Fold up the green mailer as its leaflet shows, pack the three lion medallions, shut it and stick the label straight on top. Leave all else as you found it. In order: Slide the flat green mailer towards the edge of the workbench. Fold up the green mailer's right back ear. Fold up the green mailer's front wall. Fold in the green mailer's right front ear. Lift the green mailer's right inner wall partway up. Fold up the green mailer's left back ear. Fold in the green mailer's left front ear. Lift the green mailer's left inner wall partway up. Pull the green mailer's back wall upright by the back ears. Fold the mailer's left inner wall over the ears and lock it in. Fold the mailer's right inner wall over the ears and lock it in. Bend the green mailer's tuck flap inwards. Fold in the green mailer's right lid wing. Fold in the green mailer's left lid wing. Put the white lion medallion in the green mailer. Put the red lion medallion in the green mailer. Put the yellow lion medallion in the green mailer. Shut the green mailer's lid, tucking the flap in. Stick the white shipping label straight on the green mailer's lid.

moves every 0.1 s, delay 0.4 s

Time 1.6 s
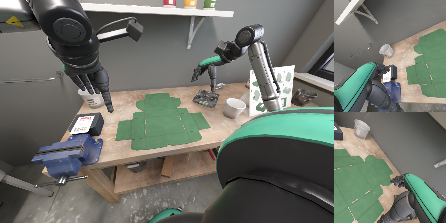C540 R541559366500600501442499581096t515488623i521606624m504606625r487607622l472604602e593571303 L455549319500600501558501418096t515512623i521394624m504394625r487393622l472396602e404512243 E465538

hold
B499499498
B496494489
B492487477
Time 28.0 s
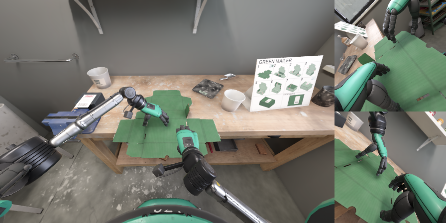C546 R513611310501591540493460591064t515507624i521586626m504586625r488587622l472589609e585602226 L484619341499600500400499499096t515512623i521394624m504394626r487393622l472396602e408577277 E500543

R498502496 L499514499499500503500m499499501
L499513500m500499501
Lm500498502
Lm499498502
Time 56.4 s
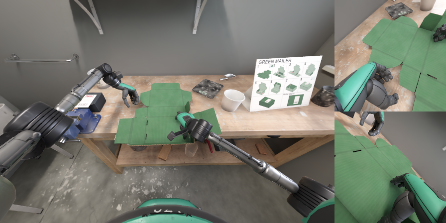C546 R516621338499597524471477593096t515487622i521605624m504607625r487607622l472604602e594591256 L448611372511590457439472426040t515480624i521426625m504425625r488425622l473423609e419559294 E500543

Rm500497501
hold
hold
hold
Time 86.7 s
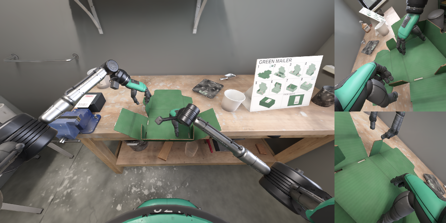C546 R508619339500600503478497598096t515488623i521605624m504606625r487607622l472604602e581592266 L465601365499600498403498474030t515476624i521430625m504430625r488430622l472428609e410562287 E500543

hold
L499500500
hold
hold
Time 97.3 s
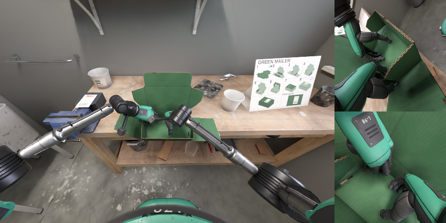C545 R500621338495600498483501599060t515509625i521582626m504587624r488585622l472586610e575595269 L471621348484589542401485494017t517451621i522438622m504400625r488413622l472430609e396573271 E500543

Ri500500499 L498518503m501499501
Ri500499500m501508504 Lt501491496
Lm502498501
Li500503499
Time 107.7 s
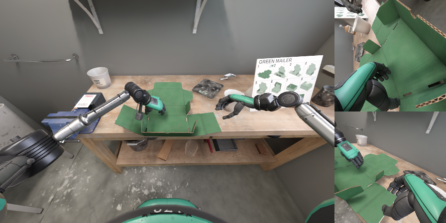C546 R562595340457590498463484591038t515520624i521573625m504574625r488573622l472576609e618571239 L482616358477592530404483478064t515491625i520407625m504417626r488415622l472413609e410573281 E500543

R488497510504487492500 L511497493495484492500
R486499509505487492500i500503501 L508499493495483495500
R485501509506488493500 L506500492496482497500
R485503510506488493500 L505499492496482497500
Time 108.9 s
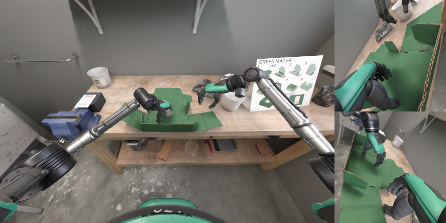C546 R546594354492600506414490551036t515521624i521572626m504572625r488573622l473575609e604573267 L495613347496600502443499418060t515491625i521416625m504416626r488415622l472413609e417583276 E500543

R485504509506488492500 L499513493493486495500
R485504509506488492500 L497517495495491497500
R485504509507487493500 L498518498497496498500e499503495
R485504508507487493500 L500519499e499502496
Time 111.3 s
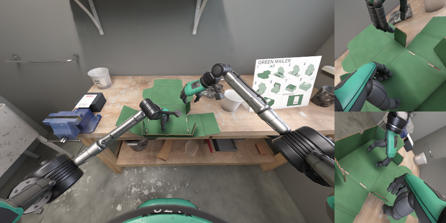C546 R531599366511594532401510505035t515521624i521572626m504572625r488572622l473575609e589571284 L497622344509599493478495403059t515491625i521416625m504419624r487415621l472413609e421590272 E500543

R499510502500500500500t501505499i500497499m500498499
Rt500497501i500502500m500499500 Lr500498500
hold
Rt500500501i500497501m500503501r500504500 Li500501500m500481504
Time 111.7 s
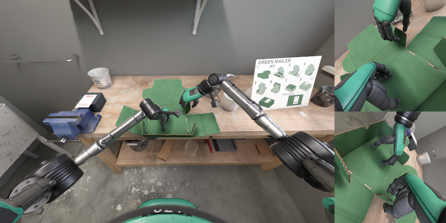C546 R529610365511594532401510504026t515527624i521567625m504570626r488568622l473570609e589575282 L497622344509599493478495403059t515491625i521415625m504419624r487415622l472413609e421590272 E500543

Rt502519498i500486496m500510501r500512501
Ri501486495m500514502
Ri500486495m500514502r500511500
Rt501510497i499487493m500513500r500510499 Lm500480504
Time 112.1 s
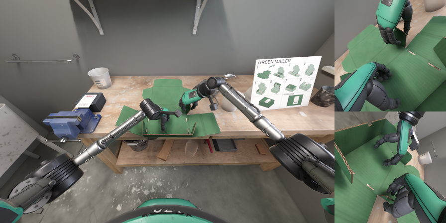C546 R529612365511594532401510504025t515527624i521567625m504568625r488568622l473570609e588576281 L497622344508599493478495403060t515491625i521414625m504419624r487415622l472413609e421590272 E500543

Rt501514494m500512499 Li500502500
Rt502520491i499487493m500511498
Rt502522490i499487493m500510498 Lr500498500
Rt502524489m500507499
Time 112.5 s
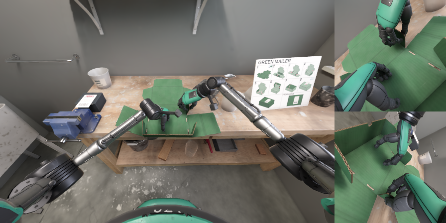C546 R529612365511594532401510504012t517541624i522555622m504582627r488580623l473570609e589576281 L497622344509599493478495403059t515491625i521414625m504419624r487415622l472413609e421590272 E500543

Rt501526488
Rt501527487 Lm500479503
hold
Lr500499500
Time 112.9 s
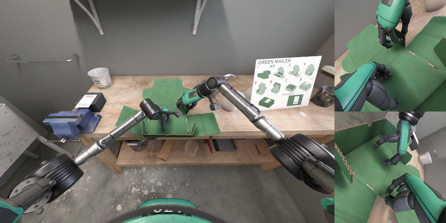C546 R529612365511594532401510504019t517542623i522555622m504597625r488588622l473570609e589576281 L497622344509599493478495403059t515491625i521416625m504419624r488415622l472413609e421590272 E500543

hold
Lr500500499
hold
R500503504 Lr500501500
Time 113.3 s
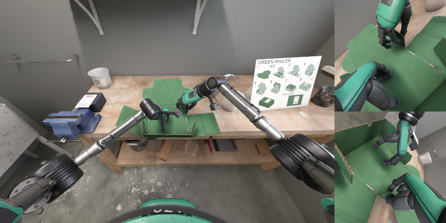C546 R529612365511594532401510504018t517545623i522557622m504600625r488588622l473570609e589576281 L497622344509599493478495403059t515491625i521415625m504418624r488414622l472413609e421590272 E500543

Lm499479504
R501503504
Li501502501
hold
Li501502500
R500503501500500498500
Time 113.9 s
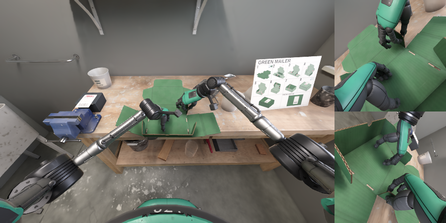C545 R529612365511594532401510504018t516546623i522557622m504600625r488588622l473570609e588576281 L497622344509599493478495403059t515491625i521415625m504418624r488415621l472413609e421590272 E500543

R498504495503501495500 Lm500478503
R497505488506503492500
R497508485507504490500
R497511485506504490500 Li500501500
R497514486503503490500
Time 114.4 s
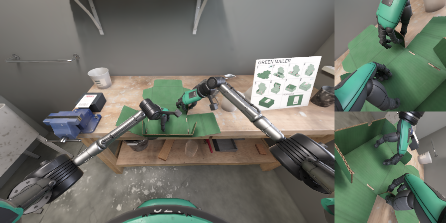C545 R529612365512594532401511504018t516546623i522557622m504600625r488588622l473570609e589576281 L497622344509599493478495403059t515491625i521416625m504418624r488415621l472413609e421590272 E500543

R497516488500503490500
R497518491499504491500 Li499501500
R498519494498503492500
R499517497498502495500
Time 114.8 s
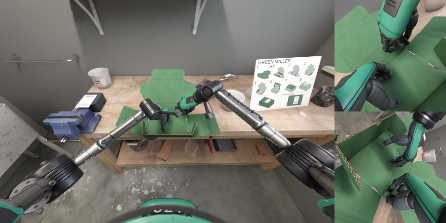C545 R528612360524588540403521511018t516546623i522558623m504600625r488588622l473570609e592577277 L497622344509599493478495403059t515491625i522416625m504418624r488415621l472413609e421590272 E500543

R500515500498501497500
Rt498502498
R501511502498500498500t499504497
Rt499504497m503504501
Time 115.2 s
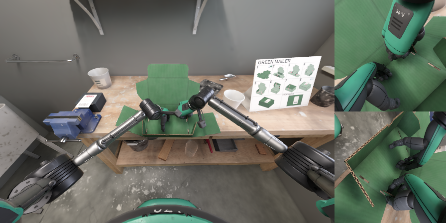C545 R528618354539583541408534518018t516545623i522558623m504600625r488588622l473570609e591579277 L497622344509599493478495403059t515491625i521416625m504418624r488415621l472413609e421590273 E500543

Rt500509496m505505501
Rt502516494m506506501
Rt504523490i499487493m507507501 Lm500480504
Rm507508500
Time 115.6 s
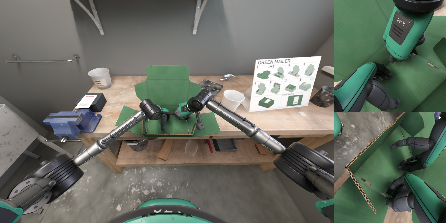C545 R527619354540582541408535519020t515542624i521555622m503598625r488588622l473570609e591580277 L497622344509599493478495403060t515491625i521416625m504417623r488415621l472413609e421590273 E500543

Rm506509500
Rt502522490i495486492m504510499
Rm501511499
Rt503522490m499511499
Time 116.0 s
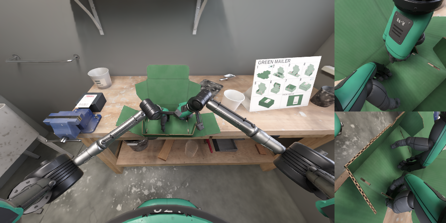C545 R527619354540582541408535519020t515540623i522553621m505598625r488588622l473570609e591580277 L497622344509599493478495403060t515491625i521416625m504417623r488415621l472413609e421590273 E500543

hold
hold
hold
R502512502497500499500
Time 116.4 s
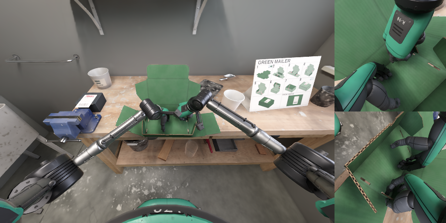C545 R527619354539582541408534520021t514540623i524553621m505599625r488588622l473570609e591580276 L497622344509599493478495403059t515491625i521416625m504417624r488415621l472413609e421590273 E500543

R502514502497500501500 Lm501480504
R502516502497500501500
R502517502497500501500
Li500501501
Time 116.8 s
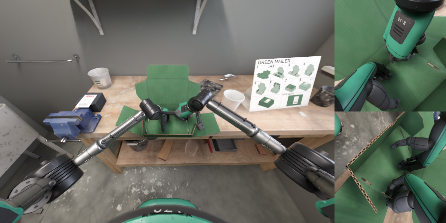C545 R527619354539582541408535519020t513540623i523553621m503599625r488588622l473570609e591580276 L497622344509599493478495403059t515491625i521416625m504417624r488415621l472413609e421590273 E500543

R502515503 Lm500481504
hold
Lm500482504
L499520500
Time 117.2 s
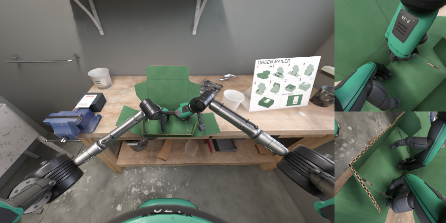C545 R527619354535584541407530519020t514541623i523553621m503598624r488588622l473570609e592580275 L497622344509599493478495402060t515491625i521416625m504417624r488415621l472413609e421590273 E500543

R501516503 L499510500i501500500
R501517503 L498498500495501501500i501501499
Rm503502502 L494485499500500500500i500500499
R502517503m505502502 L490471497506498500500
R503517502m507501502 L485463493511497499500m500509499
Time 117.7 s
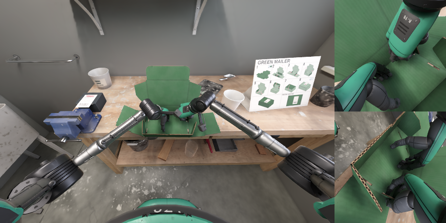C545 R528620354534584541406529519020t514541623i523553621m502598624r488588622l473570609e593580275 L497621344509599493478495402060t515491625i521416626m504416624r488415621l472413609e421590273 E500543

R504517502 L479463492513497499500m500513499
Rm507504502 L470468493509498499500m500513498
L462473495505499497500m500508498e462486482
L455480495502501494500
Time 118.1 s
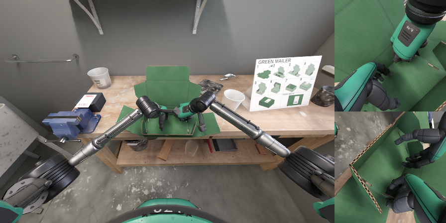C546 R527620353533585541406528519019t514541623i523553620m502596624r488588622l473570609e593580273 L495616341508599494479496402068t515491625i521417625m504399628r488415621l472413609e418589271 E500543

L451487493499502491500
L448494491497503487500
L448498491496504485500
L453499492497504486500
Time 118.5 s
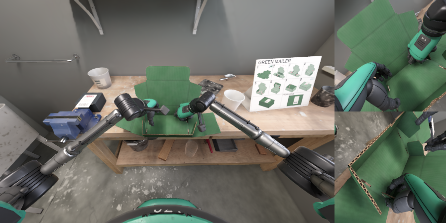C546 R527620353533585542406528519018t515541623i523553620m503595624r488588622l473570609e593580274 L484600338510599511484513402061t515491625i521416625m504413626r488415621l472413609e405586265 E500543

L460500493497503488500
L465500495497502489500e475440472
L472501497497501490500e487460480
L477503499497501491500e499499479
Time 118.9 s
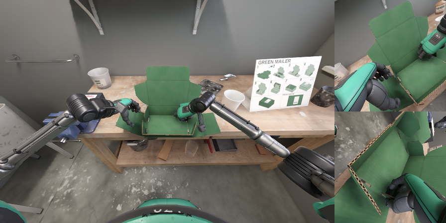C546 R527620353533585542406527519018t515540623i523552620m503595624r488588622l473570609e593580274 L460595332529595509482515403060t515491625i521416625m504416625r488415621l472413609e383573246 E500543

L476504499497501492500e507526476
L474506498498500493500
L471517497498496491500
L468527497497492490500
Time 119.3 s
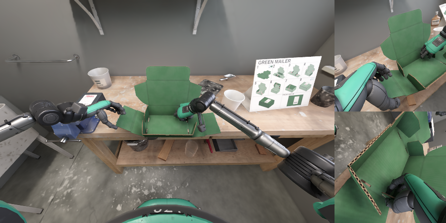C545 R527620353533585542406527519018t515540623i523552620m503595624r488588622l473570609e593580274 L445594328545589505481515403060t515491625i521416625m504416625r488415621l472413609e373551232 E500543

L478522499498493493500
hold
hold
L501501504
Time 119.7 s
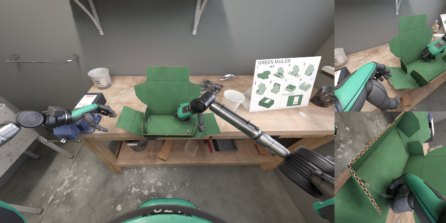C545 R527620353533585542406527519018t515540623i523552620m503595624r488588622l473570609e593580274 L436596327554584503483515403060t515491625i521416625m504416625r488415621l472413609e377563221 E500543

L501503504
L507514507499498501500
L514525511499497501500
L521519512
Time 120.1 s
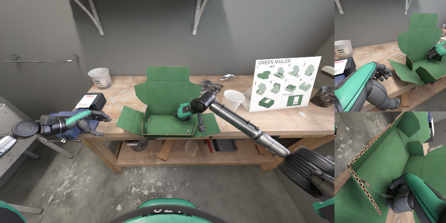C545 R527620353533585542406527519018t515540623i523552620m503595624r488588622l473570609e593580274 L428602325561579506492514401060t515491625i521416625m504416625r488415621l472413609e380568217 E500543

L526506510501501500500e497499514
L528491506503500501500
L529483503505497502500
L532483500507494504500
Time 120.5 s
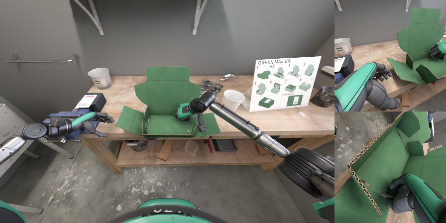C545 R527620353533585542406527519018t515540623i523552620m503595624r488588622l473570609e593580274 L431608327560579507494514401060t515491625i521416625m504416625r488415621l472413609e380568219 E500543

L534487498509491506500
L533491498510488507500i500499500
L530495498510485507500
L526499498508484507500
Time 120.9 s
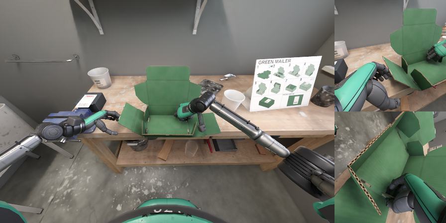C546 R527620353533585542406527519018t515540623i523552620m503595624r488588622l473570609e593580274 L443605329559580511495518402060t515491625i521416625m504416625r488415621l472413609e379567223 E500543

L523502497505484507500
L521504496504483507500
L520505497505483508500
L519505498506485509500i501502501
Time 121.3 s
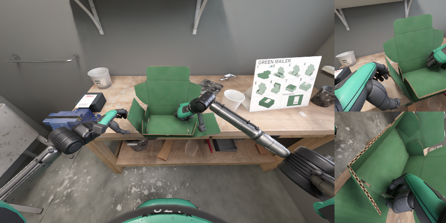C546 R527620353533585542406528519018t515540623i523552620m503595624r488588622l473570609e593580274 L456600328547582532509532406061t515491625i521415625m504416625r488415621l472413609e392586218 E500543

L518506499506489510500
L514507500509494511500
L511507502512498512500i500503500e508498489
L509507504512503512500e496497493
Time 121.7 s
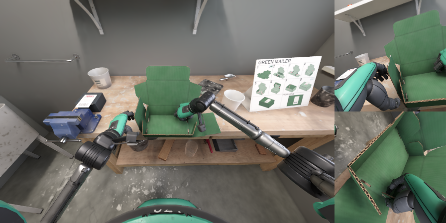C546 R527620353533585542406528519018t515540623i523552620m503595624r488588622l473570609e593580274 L465601326529582549529541414061t515491625i521414625m504416625r488415621l472413609e417601212 E500543

L508509506512507511500t501497500i500500499m500501500
L507511509511511509500t502492499i500503499m500503499
L505509510511514507500t501493500i500502500m500504500r500506500l500506500
L504508511510515506500t501493499i500503500m500504500r500508500l500507500
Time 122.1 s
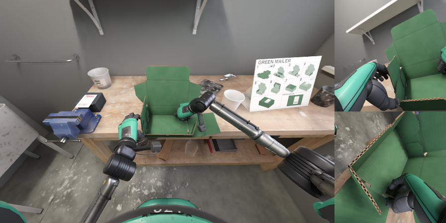C545 R527620353533585542406527519018t515540623i523552620m503595624r488588622l473570609e593580274 L470601325510577563532558425059t514490625i521415626m504416625r488415621l472413609e429603206 E500543

L504508511508515506500t501496500m500504500r500508500l500507500
L504508510504516506500t501498500
L504507509500517506500t501499500i501500500m500501500
L503507509497517507500t501501500i501499500
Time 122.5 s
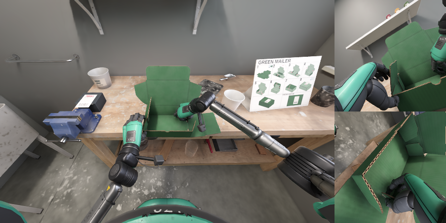C546 R527620353533585542406527519018t515540623i523552620m503595624r488588622l473570609e593580274 L473603327510566575513573433052t515485624i520418625m504418625r488416621l472415610e423601205 E500543

L502508509494517507500
L502507509493517507500
L501506509493517507500t499500500
L501505508491514508500
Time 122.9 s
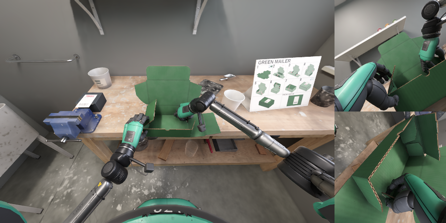C545 R527620354533584542406528520018t515540623i523552620m503595624r488588622l473570609e593580274 L475605329523562575492578438049t514484624i520418625m504422625r488424621l473422609e411597210 E500543

L500503508488511509500
L498502507486508510500i501500500
L496501506485506510500
L495501506487508510500m500500501
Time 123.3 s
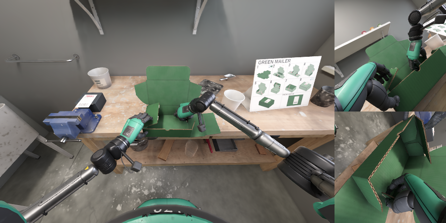C545 R527620353533584542406528520018t515540623i523553620m503595624r488588622l473570609e593580274 L477606329534570562469571437052t516486624i520417625m504422625r488424621l473422610e391585227 E500543

L495501507490511508500l500501500
L494501508493514506500
L494501509495516505500
L494501511496516504500t499499500
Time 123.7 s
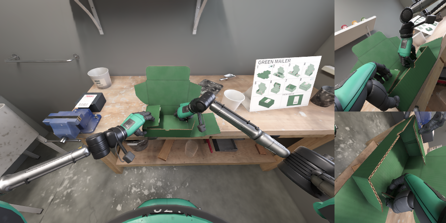C546 R527620353533585542406527519018t515541623i523553620m503595624r488588622l473570609e593580274 L477607329531584544452554431052t515486624i521417625m504421625r488424621l473422610e380568244 E500543

L495500512497515503500
L496500513499515503500
L498501516502517504500
L501502516504518504500t499502500i500499500m500495500r500493500l500496500
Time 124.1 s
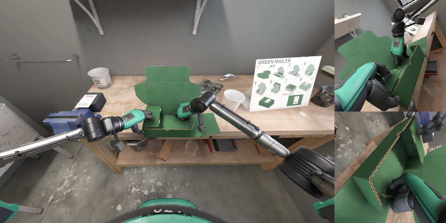C546 R527620353533585542406527520018t515541623i523553620m503595624r488588622l473570609e593580274 L476607330530591529433541438053t516487624i521417625m504420625r488424621l473422609e378556253 E500543

L502502515504518503500t499502500i500501500m500496500l500493500
L502502513505518503500t499504500i500499500m500494500r500493500
L501502513505518503500m500495500r500496500l500495500
L501503514505516504500m500498500
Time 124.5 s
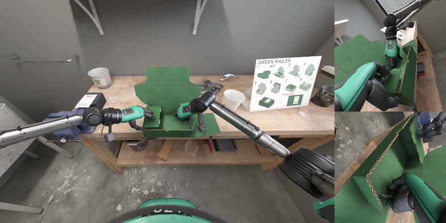C545 R527620353533585542406527520018t515541623i523553620m503595624r488588622l473570609e593580274 L474606332531593521420537453053t516487624i521417625m504421625r488424621l473422610e379551259 E500543

L502504516507515505500
L503504517509512507500i500500501
L504505519511508510500m500501500e509496515
L505506519512504512500
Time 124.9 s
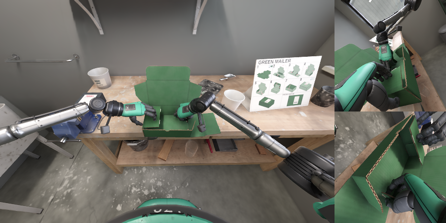C546 R527620353533585542406527520018t515541623i523553620m503595624r488588622l473570609e593580274 L475607337532593520408536483059t515490624i521416625m504415625r488416621l472415610e383555265 E500543

L505507516511499514500
L505507514509496515500
L505507512508494515500i499503500
L504508510508493516500
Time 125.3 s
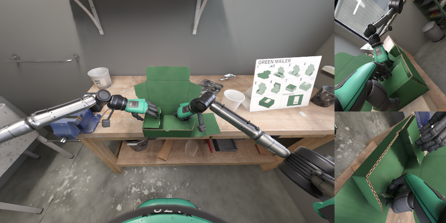C546 R527620353533585542406527520018t515541623i523553620m503595624r488588622l473570609e593580273 L476608343527593527404527505061t515490624i521414626m504415625r488415621l472413610e388557271 E500543

L503509509508493516500
L502508508506494513500
L501505506503496506500i500503499
hold
